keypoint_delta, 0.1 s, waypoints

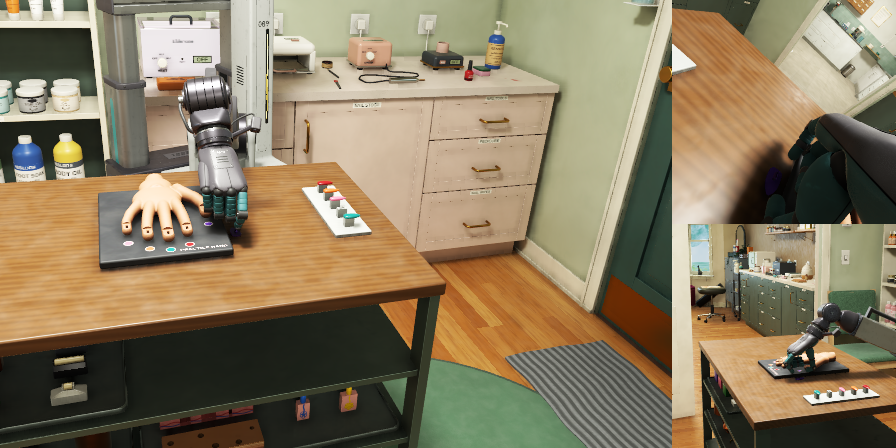R -153 504 1018, 1 100 -1, 38 -1 -92, 22, tips 16 19 106, 17 77 105, 6 36 87, -9 31 78, -18 32 70. Camera 524, 3 44 90, 100 -6 0

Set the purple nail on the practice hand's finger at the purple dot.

R500500500498500504502500496t500500500i500500500m500500499l500500500
